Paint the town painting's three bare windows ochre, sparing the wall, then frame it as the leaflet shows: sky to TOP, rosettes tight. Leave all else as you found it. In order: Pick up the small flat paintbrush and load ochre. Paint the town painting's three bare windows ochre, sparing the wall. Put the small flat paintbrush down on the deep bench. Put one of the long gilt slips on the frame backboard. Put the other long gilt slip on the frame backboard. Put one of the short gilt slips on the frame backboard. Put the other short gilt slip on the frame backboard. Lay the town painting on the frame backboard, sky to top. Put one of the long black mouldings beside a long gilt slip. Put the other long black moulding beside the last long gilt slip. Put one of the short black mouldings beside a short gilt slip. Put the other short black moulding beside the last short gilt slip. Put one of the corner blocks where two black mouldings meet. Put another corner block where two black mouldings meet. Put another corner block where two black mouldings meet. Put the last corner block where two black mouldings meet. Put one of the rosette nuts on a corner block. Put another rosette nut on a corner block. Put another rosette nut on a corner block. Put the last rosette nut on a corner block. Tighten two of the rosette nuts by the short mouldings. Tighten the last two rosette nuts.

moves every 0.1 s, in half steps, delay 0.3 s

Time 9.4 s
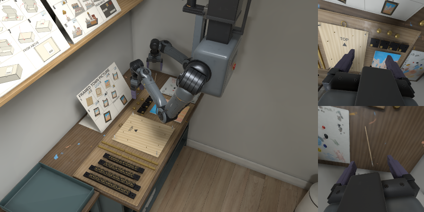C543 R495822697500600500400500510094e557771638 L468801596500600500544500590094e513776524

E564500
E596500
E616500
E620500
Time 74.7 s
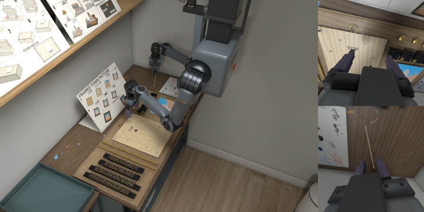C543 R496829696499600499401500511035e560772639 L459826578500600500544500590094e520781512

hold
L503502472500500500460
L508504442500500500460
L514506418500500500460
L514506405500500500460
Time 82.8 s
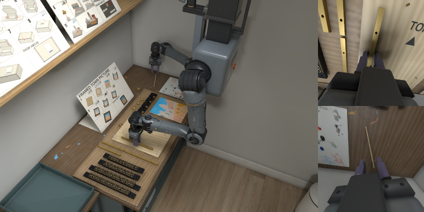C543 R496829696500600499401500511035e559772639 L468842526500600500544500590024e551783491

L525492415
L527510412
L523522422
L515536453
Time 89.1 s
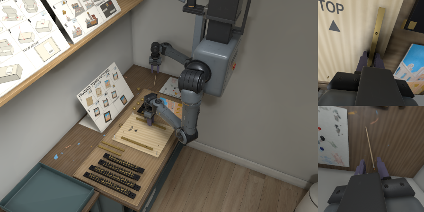C543 R496829696500600499401500511035e559772639 L489844570500600500544500590024e539784494

L500472500
L497444497500500500506
L479438483
L455446464
L435466449
L425490441
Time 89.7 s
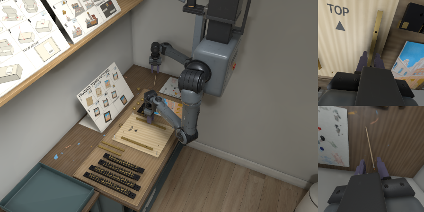C543 R496829696500600499401500511035e559772639 L488836569500600500544500590024e539784494

L421500436
L419500436
L419500436
L419500436498498501500
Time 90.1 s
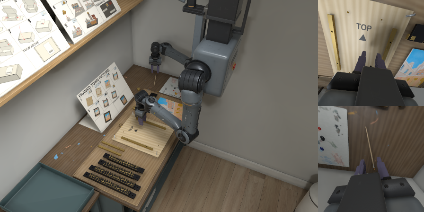C543 R496829696500600499401500511035e559772639 L471831555500600500544500590030e539784496

L419500436
L420500438
L421500436
L421500436
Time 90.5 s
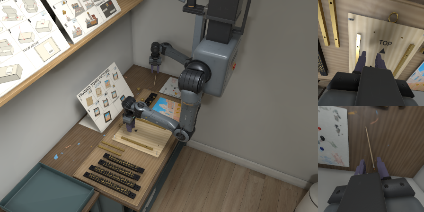C543 R496829696500600499401500511035e559772639 L456831542501600500543500590030e536784499

L422506438
L430516444
L458536466
L484548488
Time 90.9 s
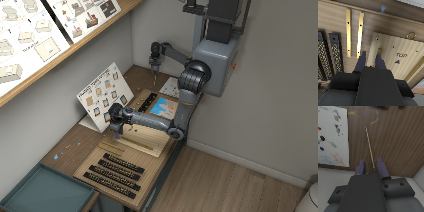C543 R496829696500600499401500511035e560772639 L436831526501600500543500590030e523783502

L499534498
L502510501501498502500
L500500500
L500500500500500500500
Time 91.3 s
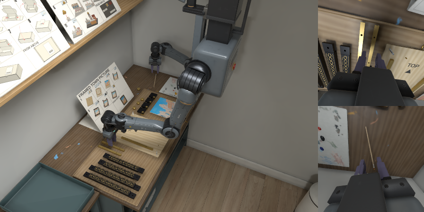C543 R496829696500600499401500511035e559772639 L430839522501600500543500590030e518782502

L500504500
L501516502500502500500
L501528502
L500532500
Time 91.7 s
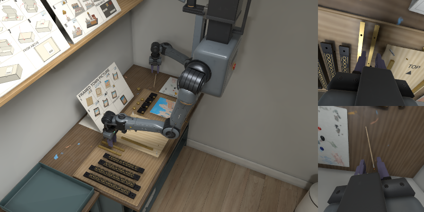C543 R496829696500600499401500511035e559772639 L430839522500600500543500590030e519782501

L498528501
L500514500
hold
L500500500500500500470
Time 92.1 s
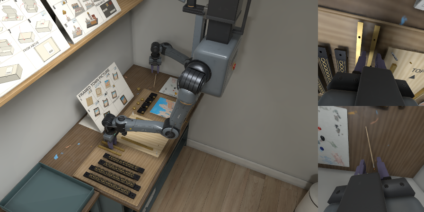C543 R496829696500600499401500511035e559772639 L430845522500600500544500590030e518782501

hold
L500500500
hold
hold
hold
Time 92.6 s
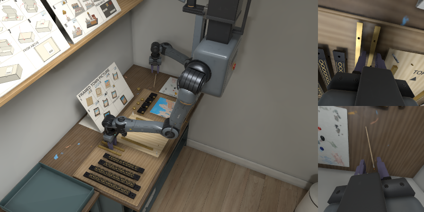C543 R496829696500600499401500511035e559772639 L430846522500600500544500590030e518782501

hold
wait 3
L500470500
L501442502
L502434508500504500500
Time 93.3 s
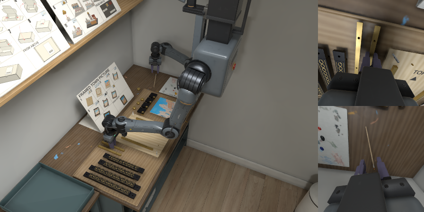C543 R496829696500600499401500511035e559772639 L430846522500600500544500590011e518782501

L506438517500510500500
L508458523500520500500
L510480522499532498500
L511492526499536498500
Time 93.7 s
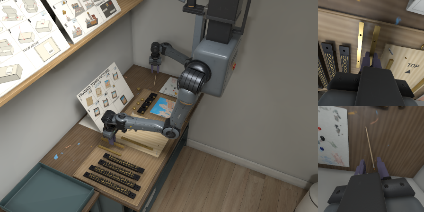C543 R496829696500600499401500511035e559772639 L431836523500600500545500589011e519782502

L512498530500536500500
L515500533500538500500
L515500533500538500500
L513500534502536499500
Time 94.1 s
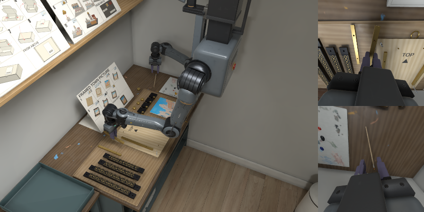C543 R496829696500600499401500511035e559772639 L433830529500600500565500576011e520782504

L512500532502536499500
L514500531500536500500
L515500533500536500500
L515500533500536500500
